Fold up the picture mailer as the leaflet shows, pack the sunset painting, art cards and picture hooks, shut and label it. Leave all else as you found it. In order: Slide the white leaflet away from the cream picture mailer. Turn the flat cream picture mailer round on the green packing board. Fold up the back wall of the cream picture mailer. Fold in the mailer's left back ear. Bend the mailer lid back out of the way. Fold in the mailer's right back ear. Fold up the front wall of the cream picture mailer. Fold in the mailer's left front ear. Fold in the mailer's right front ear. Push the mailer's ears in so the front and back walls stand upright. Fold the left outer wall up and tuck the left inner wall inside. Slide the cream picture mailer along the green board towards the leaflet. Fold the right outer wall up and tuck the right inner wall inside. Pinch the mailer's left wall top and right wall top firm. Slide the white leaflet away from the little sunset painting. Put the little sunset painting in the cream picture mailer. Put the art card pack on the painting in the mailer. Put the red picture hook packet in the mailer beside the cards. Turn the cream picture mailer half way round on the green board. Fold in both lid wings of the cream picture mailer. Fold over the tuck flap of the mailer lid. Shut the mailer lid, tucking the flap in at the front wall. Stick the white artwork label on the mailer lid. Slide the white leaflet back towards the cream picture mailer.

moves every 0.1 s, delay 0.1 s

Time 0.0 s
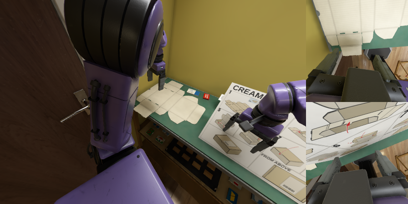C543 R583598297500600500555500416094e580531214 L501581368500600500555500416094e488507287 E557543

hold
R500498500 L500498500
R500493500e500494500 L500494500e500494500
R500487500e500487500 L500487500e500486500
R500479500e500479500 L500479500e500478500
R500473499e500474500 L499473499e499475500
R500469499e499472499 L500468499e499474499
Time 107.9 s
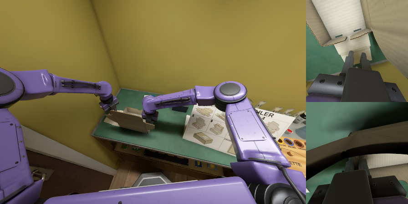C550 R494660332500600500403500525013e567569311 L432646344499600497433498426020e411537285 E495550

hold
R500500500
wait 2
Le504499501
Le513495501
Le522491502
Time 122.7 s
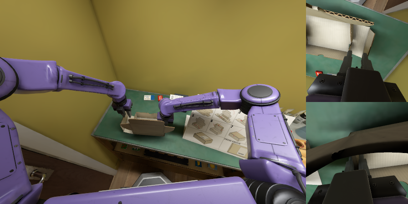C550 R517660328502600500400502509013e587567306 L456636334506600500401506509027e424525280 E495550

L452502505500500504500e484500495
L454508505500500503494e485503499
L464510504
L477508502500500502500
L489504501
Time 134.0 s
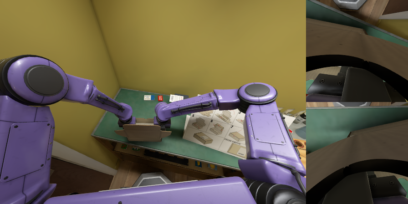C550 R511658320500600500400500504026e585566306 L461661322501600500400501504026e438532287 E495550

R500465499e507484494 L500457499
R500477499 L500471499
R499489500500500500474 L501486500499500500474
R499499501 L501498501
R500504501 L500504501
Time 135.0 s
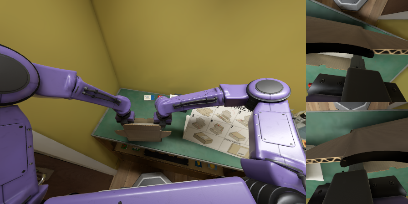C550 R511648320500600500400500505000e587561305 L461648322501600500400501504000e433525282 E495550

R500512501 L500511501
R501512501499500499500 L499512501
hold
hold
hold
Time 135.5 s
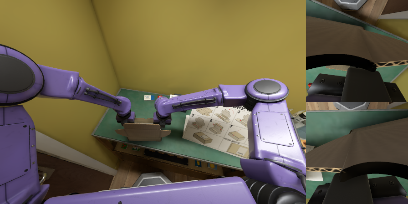C550 R510649321499600501400499505000e586561307 L461649323501600501400501504000e433526284 E495550

hold
R501501501 L499501500
R501491501 L499491501
R502480504497504500500e504491496 L499484507
R503469507496509500510e507486494 L500479512500500500522
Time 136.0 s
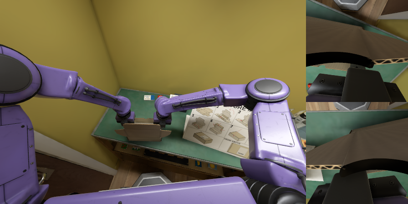C550 R511648320500600500400500505000e587560305 L461648322500600500400500504000e433525281 E495550

R506457510494516500507e507482492 L500482511
R508448515493521499500e506476490 L500487509500500500517
R509442519491524500504 L500494506
R509440520490525500512 L500498504
R515442518489526500500
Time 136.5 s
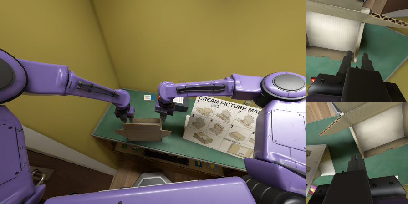C550 R513630325499600491404501528006e589552301 L461641326501600500400501504030e430523280 E495550

R522445515489527499507
R533451511489528499500e517484482
R541457509489529500506
R547461507488530500500
R550463507488531500507
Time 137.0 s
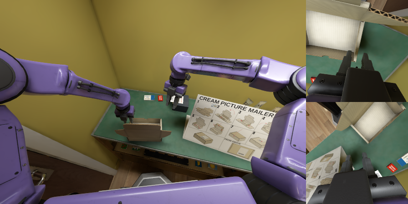C550 R524606332492597477423509563029e595543294 L461641327501600500400501504030e431523280 E495550

R551464506488530499500
R551466505488530499506
R554475502489527499500
R558484499489526499500e527506476
R562495496490523499500
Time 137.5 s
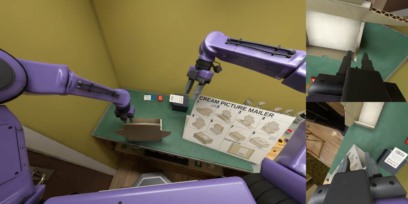C550 R546591334479592467458522588042e605540283 L461641326501600500400501504030e431523280 E495550

R564501493491522499500
R565505492491521499500
R565505491492521499503
R565505491491521499500
R564505491491521499500
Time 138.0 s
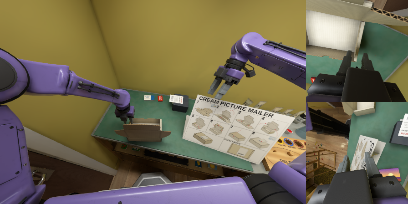C550 R573590331467587464489534593043e617546271 L461642326501600500400501504030e430524280 E495550

R564507492491521499500e515518481
R563510492491521499500
R558515491492521499500
R549517491492519499500
R534515493494514499500
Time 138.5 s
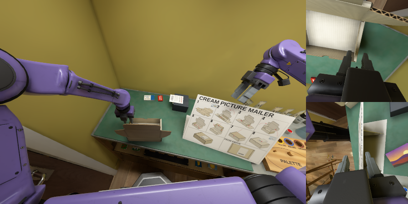C550 R600593328455583466519546587045e624553263 L461641326501600500400501504030e430523280 E495550

R520511496496509499500
R508506498
hold
hold
hold
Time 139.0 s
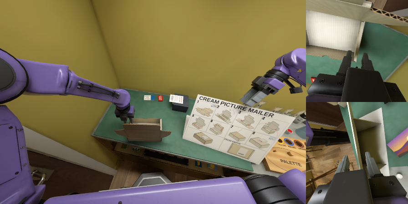C550 R609597326451581468531550581045e626556260 L461641326501600500400501504030e430523280 E495550

hold
hold
hold
R499500500 L500499499
hold
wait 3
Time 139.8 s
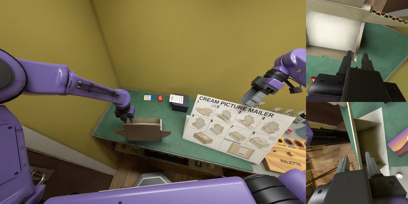C550 R609597326451581468531550581045e626556260 L461641326501600500400501504030e430523280 E495550

Re497490501
Re493478502
Re488467503
Re484463505
Re480462507
Re476461510
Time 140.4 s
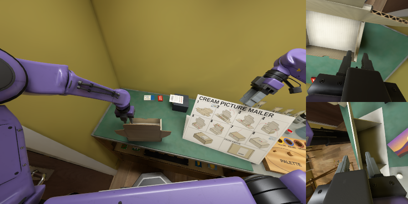C550 R609597326451581468530550581045e622547261 L461641326501600500400501504030e430523280 E495550

Re472462513
Re468464517
Re464467520
Re461471523
Re460476525
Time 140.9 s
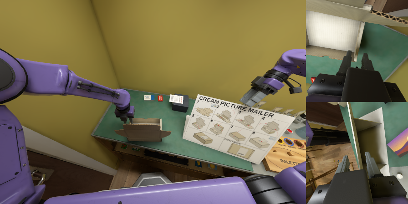C550 R609597326451581468530550581045e610531267 L461641326500600500400500504030e430523280 E495550

Re469484520
hold
R500500500
hold
hold
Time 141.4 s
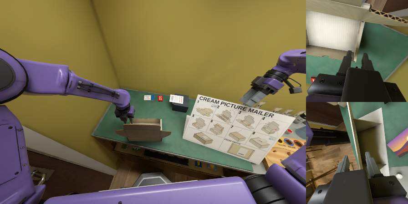C550 R609597326451581468531550581045e599525273 L461641326501600500400501504030e431523279 E495550

hold
R496505498
R492512495
R488519491
R487522490
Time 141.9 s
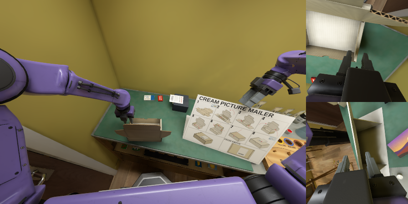C550 R608599326451581468531550581045e599524273 L461641326501600500400501504030e431523280 E495550

R488519491
R491514494
R494508496
hold
hold
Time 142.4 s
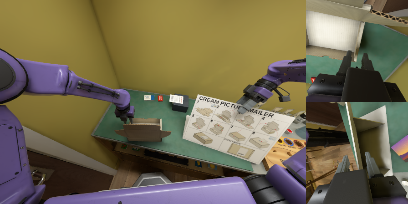C550 R604606322451581468530550581045e598523272 L461641326501600500400501504030e431523280 E495550

hold
R500500500500500500493
hold
hold
R500499500500500500493
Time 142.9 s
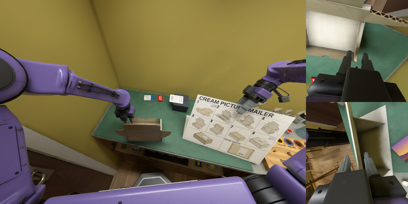C550 R604607322451581468531550581038e598523272 L461641326501600500400501504030e431523280 E495550

hold
R500499500500500500493
hold
R500500500500500500493
hold
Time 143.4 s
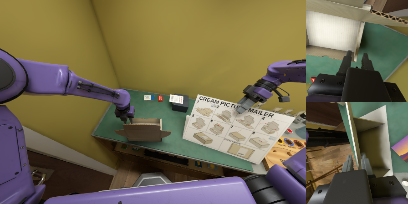C550 R604606322451581468531550581017e598523272 L461641326501600500400501504030e431523280 E495550

R500500500500500500493
hold
R499500500500500500497
hold
R499500499500500500497
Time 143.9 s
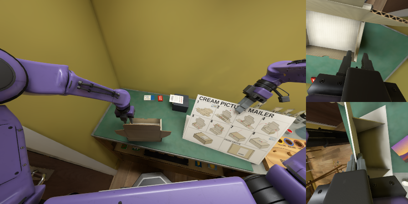C550 R604607322451581468530550581007e598523272 L461641326501600500400501504030e430523280 E495550

hold
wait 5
R499499499
R499496496
R498493493
R497493487500499500500
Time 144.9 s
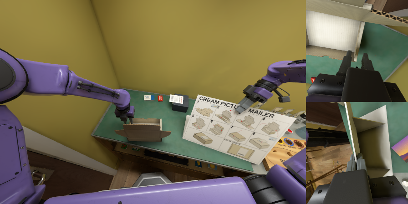C550 R603606321451581468530550581007e598523272 L461641326500600500400501504030e430523279 E495550

R495494482500498500500e493490490
R493497475499496500500e485485492
R492497470499494500500e475482495
R491498466499494500500e469480497
R491498465499494500500e465481498
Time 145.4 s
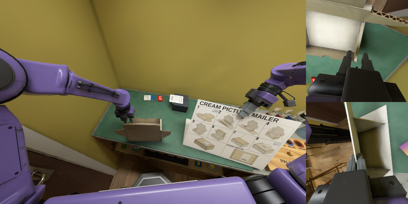C550 R601605312453581466526550583007e594518267 L461641326500600500400500504030e430523280 E495550

R491499465499494499500e465483498
R492498467499494499500e468486498
R493499474499495500500e475491499
R495499483e482495502
R498503492e488500507
